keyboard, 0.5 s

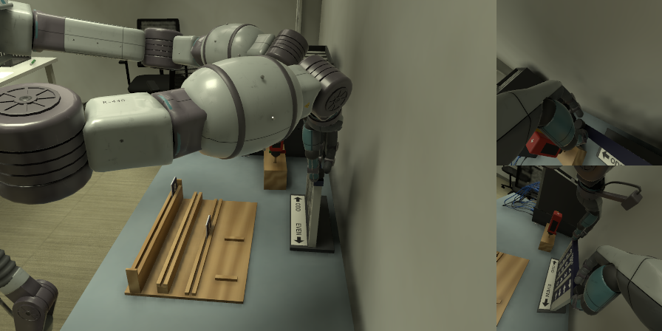R 155 421 775, 0 100 0, 43 0 90, 26, tips 21 34 153, 30 80 155, 5 81 154. L 181 422 993, 1 100 -1, -66 0 -76, 28, tips 22 -34 153, 30 -83 154, 5 -82 154. Base. Camera 1433, 0 47 88, 100 0 0

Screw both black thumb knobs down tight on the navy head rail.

R> s1 q9 x23 thumb 0 8 -3 index 0 -6 -2 middle 0 -2 -1 L> r1 w1 q9 x9 thumb 0 2 0 index 0 3 0 middle 0 3 0
